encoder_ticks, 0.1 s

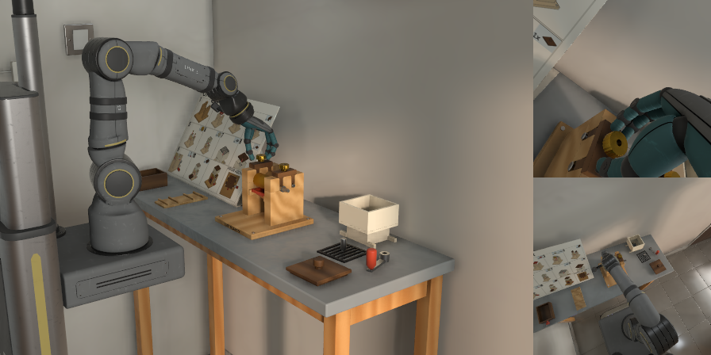R joints 14 -6 20 119 -17 33 30, 467 30 165, -1 0 -100, 98 -20 -1, 29, tips 13 19 104, 20 60 105, 5 61 105. Torso joints 460. Base. Camera -492 -1412 610, 54 79 -28, 83 -56 -1
2203,1977,2275,3403,1859,2426,2385,29,13,19,104,20,60,105,5,61,105,460,0,0,2048

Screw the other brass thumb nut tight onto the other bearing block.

2142,1987,2129,3397,2216,2408,1799,29,13,18,104,20,60,105,5,60,105,460,0,0,2048
